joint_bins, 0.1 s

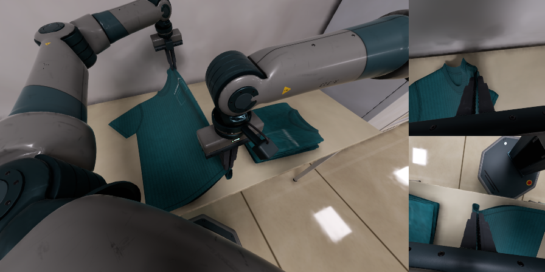R joints 107 1 -87 129 -75 88 81, 321 53 187, 5 -8 -100, -73 68 -9, 4. L joints 99 52 -91 72 84 -87 67, 740 505 186, 21 10 -97, 73 -67 9, 6. Torso joints 603. Base. Head 25 52. Camera 124 34 561, 55 26 -79, 42 -91 0

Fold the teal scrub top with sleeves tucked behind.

134 128 134 124 137 133 124 2 135 129 127 128 130 125 128 14 127 128 128 128 128 128
